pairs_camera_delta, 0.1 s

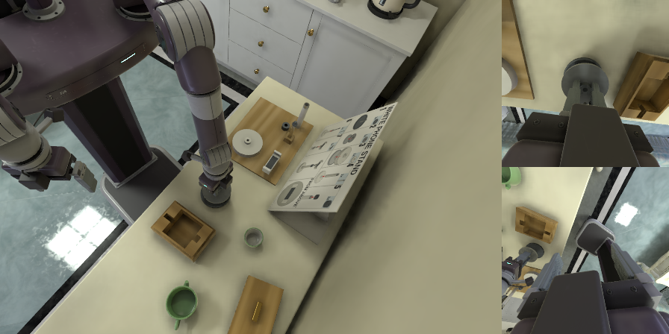R -395 37 615, -9 45 89, -100 -3 -8, 94. L -104 63 882, -9 45 89, -57 71 -42, 22. Base. Camera 1694, 9 -45 -89

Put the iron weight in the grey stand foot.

R: position x=+0 y=+0 z=+0 rotation rx=+0.0 ry=+0.0 rz=+0.0 | L: position x=-4 y=-3 z=+3 rotation rx=+0.0 ry=-0.1 rz=+0.0 grip=-22 | base forward=+0 left=+0 turn_left=+0.0
